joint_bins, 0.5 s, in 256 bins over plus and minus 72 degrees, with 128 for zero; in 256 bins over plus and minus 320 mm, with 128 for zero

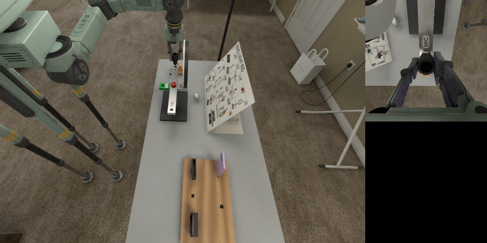R joints -76 104 77 103 73 99 67, 665 177 951, 0 0 -100, -99 13 0, 30. Torso joints 614. Base. Camera 623 -568 1475, 7 54 -84, 100 -10 2

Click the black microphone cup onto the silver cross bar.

128 126 130 129 130 126 128 0 128 128 128 128
